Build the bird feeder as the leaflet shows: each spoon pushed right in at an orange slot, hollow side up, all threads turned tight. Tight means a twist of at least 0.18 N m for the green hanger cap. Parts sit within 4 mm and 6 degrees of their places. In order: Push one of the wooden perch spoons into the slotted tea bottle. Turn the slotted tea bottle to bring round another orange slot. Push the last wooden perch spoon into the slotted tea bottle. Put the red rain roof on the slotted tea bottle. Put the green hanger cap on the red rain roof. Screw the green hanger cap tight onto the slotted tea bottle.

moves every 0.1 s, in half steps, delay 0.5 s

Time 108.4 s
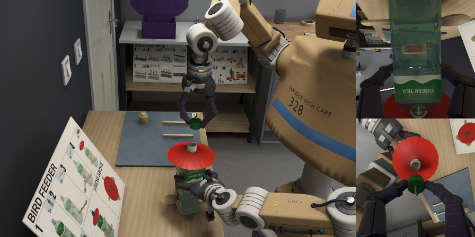C530 R515628470500600500410500544026t500480645i500522646e537551523 L514672467465530589407500463065t500543646i500462647e590629385

hold
R502498504
hold
R502498504
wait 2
R500504500500492500500
R498512496500482500500
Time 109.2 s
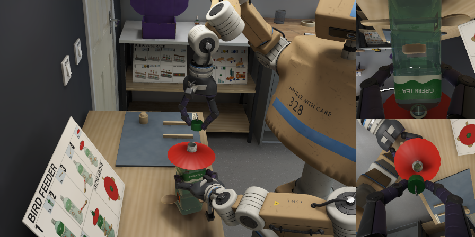C530 R516629470500600500410500544026t500480645i500522646e536552524 L514672467465530588407500463065t500543646i500462647e590629385

R495522491500470500500
R493528487500460500500
R493532487500462500500
R495534491500470500500
R498532496500484500500
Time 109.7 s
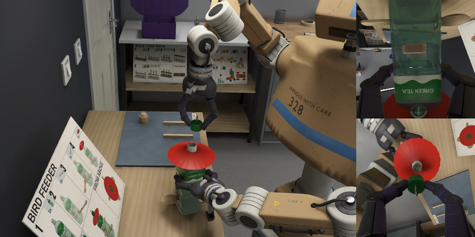C530 R515630470500600500408500538026t500480645i500522646e536552523 L514672467465530588407500463065t500543646i500462647e590629385

R500528500
R503522502
R503516502499500502500
R503512502
R502508501
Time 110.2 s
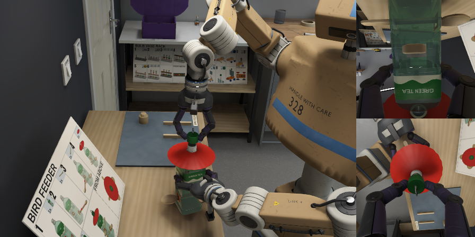C530 R513639467501600501401500511026t500480645i500522646e534556519 L514672467465530588407500463065t500543646i500462647e590629385

hold
hold
R503502502500544500500t500523490i500467485
R503502502500588500500
R500502503500608500500
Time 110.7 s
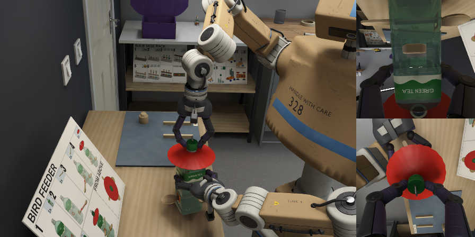C530 R513643467500600500401500511026t500480645i500522646e532558519 L514672467465530588407500463065t500544646i500462647e590629385

R500502503500610500500
R502502504500612500500e491516495
R502502504501610498500
R502502504501610498500e497508495
R502502504500610500500e500502497
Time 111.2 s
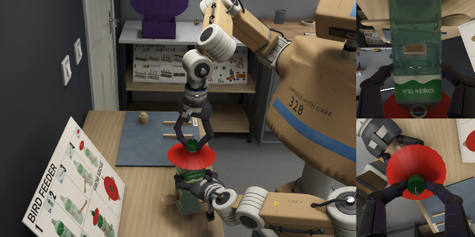C530 R513643467500600500417500556025t500480645i500522646e530560519 L514672467465530589407500463065t500544646i500462646e590629385

R503502505500610500500e500500497
R503502505500610500500e498502499
R502502504500612500500e498504496
R502502504500610500500
R505502504500610500500e498506496
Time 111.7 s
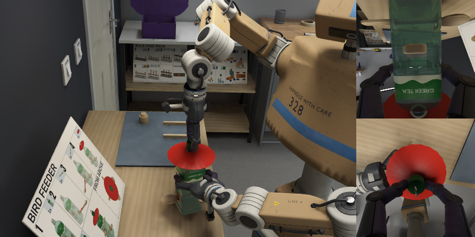C530 R513644467501600500503500600025t500480645i500522646e529562520 L514672467465530589407500463065t500544646i500462646e590629385

R505502504501610498500e502502494
R505502504501610498500e501502493
R505504504500610500500e499504494
R505504504500612500500e499504494
R505502504500610500500e501504493
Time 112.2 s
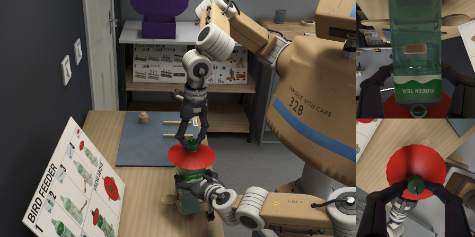C530 R513644467500600499586501552025t500480645i500522646e528563520 L514672467465530589407500463065t500543646i500462646e590629385

R504502501500610500500e501504493
R504502501498610499500e499506492
R504502501498610499500e501504493
R503502502500610500500e499506492
R504502501500608500500e499506492
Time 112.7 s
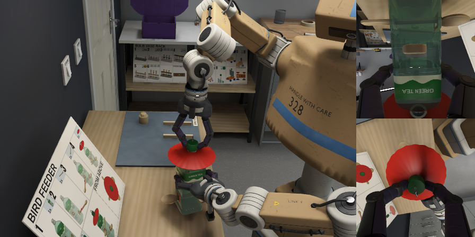C530 R513644467499600499590501456025t500480645i500521646e529562520 L514672467465530589407500463065t500543646i500462646e590629385

R504504501498612499500e499506492
R503502502498610499500e501504493
R503502502500610500500e502504491
R503502500500608500500
R503502500500604500500e493514492
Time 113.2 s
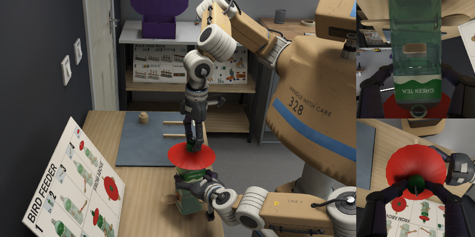C530 R513644467499600500512500401025t500480645i500522646e529562520 L514672467465530588407500463065t500543646i500462646e590629385

R502502501498566499500
R503502502500526500500
R503502502
hold
Rt500517493i500475490
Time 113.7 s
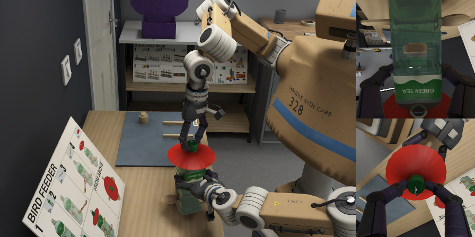C530 R513644467499600501425500434025t500480645i500522646e528563519 L514672467465530588407500463065t500544646i500462646e590629385

Rt500506498i500491497
Rt500499500i500501500
Rt500497500i500503500
Rt500496500i500504500
hold
Rt500498500
Rt500497500
R503498502500494500500i500501501
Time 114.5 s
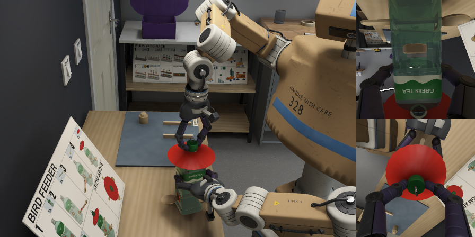C530 R513644467499600501418500443028t500478645i500523646e528564519 L514672467465530589407500463065t500544646i500462646e590629385

R503498502500456500500i500501501
R503498502500416500500t500498501i500501501e514486496
R503498502500394500500i500501500
R503496502500390500500
R500496503500390500500
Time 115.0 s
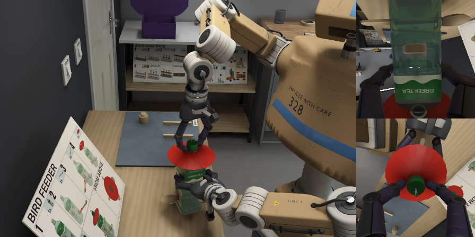C530 R513645467499600501419500442037t500473645i500527646e528564519 L514672467465530588407500463065t500544646i500462646e590629385

R500498503500392500500e517482495
R502498501500390500500
R503496502500390500500
R503496502500392500500e505496497
R503496502500392500500e498502499
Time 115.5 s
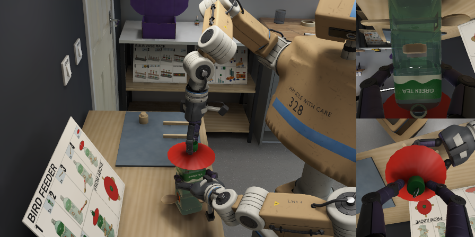C530 R513645467499600500493500400040t500471646i500528646e531560519 L514672467465530588407500463065t500544646i500462646e590629385

R500498503500392500500
R502498501500392500500e498506496
R502498501500390500500
R502498501500390500500e494508498
R503498502500392500500
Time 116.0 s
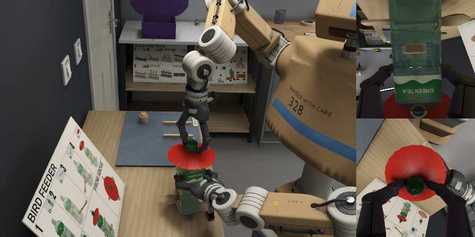C530 R513644467499600500581500441040t500471646i500528646e534556519 L514672467465530588407500463065t500544646i500462646e590629385

R503498502500392500500e498504496
R502496501500390500500e498506496
R502496501500392500500e497508495
R502498501500388500500
R504498501500390500500e502502494
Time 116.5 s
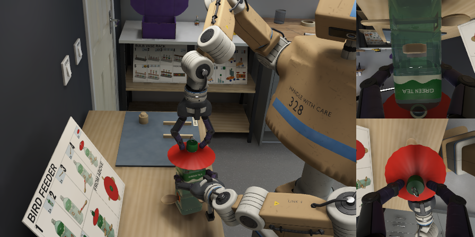C530 R513645467500600499594500535040t500471646i500528646e534556519 L514672467465530588407500463065t500544646i500462646e590629385

R503498502500390500500e500504497
R503498502500392500500e498506496
R503498502500390500500
R502498501500388500500e499504494
R502496501500392500500e495508496
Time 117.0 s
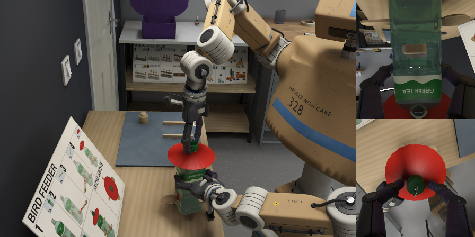C530 R513644467501600500521500598040t500471646i500528646e534556519 L514672467465530588407500463065t500544646i500462646e590629385

R502496501500392500500
R503498502500392500500
R504498501500396500500
R503496502498434499500
R502496501498476499500
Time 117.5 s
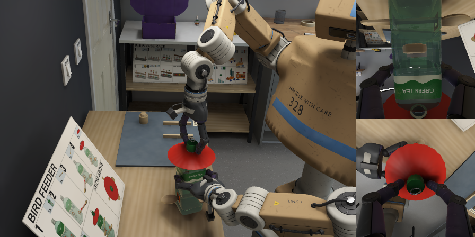C530 R513644467500600501429500570040t500471646i500528646e534556518 L514672467465530588407500463065t500544646i500462646e590629385

hold
hold
R503496502t500506499i500495500
R503492502
Rt500506500
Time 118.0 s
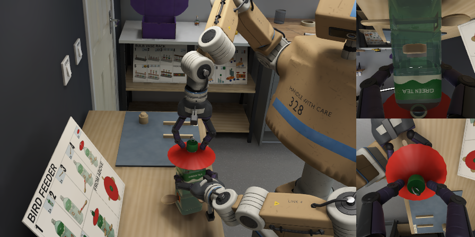C530 R513644467500600501400500509040t500471646i500528646e537554518 L514672467465530588407500463065t500544646i500462646e590629385

Rt500504500i500495500
Rt500504500i500495500
Rt500507497i500488496
Rt500516494i500476490
Rt500523489i500466483
Rt500522490i500467484
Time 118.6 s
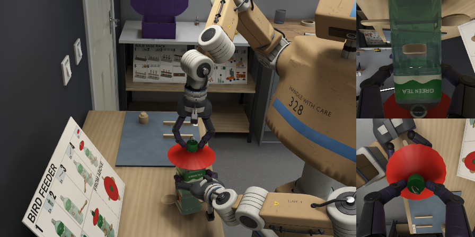C530 R513644467500600501400500509030t500477646i500524647e538553518 L514672467465530588407500463065t500544646i500462646e590629385

R502496501500506500500t500523490i500467484
R502498501500542500500
R503498502500582500500
R503498502500604500500
R503500502500608500500
R502500501502608501500
R503498502502606501500
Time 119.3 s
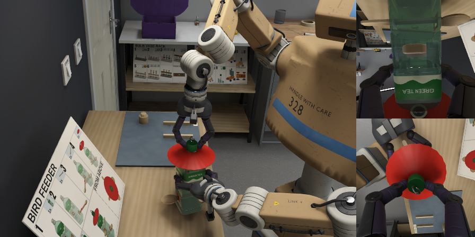C530 R513644467501600501402500521026t500479645i500522646e537554518 L514672467465530588407500463065t500544646i500462646e590629385

R503500502500608500500
R503500502500608500500
R503500502500608500500
R503500502500606500500
R503498502500606500500e494512495
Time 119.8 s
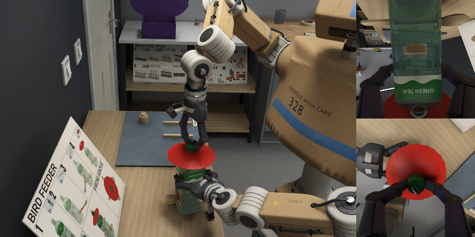C530 R513644467501600500461500592026t500479645i500522646e532559519 L514672467465530589407500463065t500544646i500462646e590629385

R503500502500608500500e502502494
R503500502500608500500
R503498502500606500500e502500494
R503500502500606500500e505496494
R503500502500604500500e503500493
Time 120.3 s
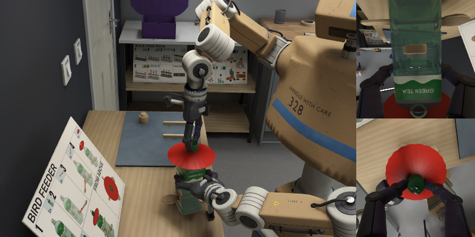C530 R513644467500600499554500584026t500479645i500521646e528563520 L514672467465530589407500463065t500543646i500462646e590629385

R503498502500608500500e499504494
R503500502500606500500e501504493
R503500502500608500500e499504494
R503498502498608499500e502502494
R504500501498606499500
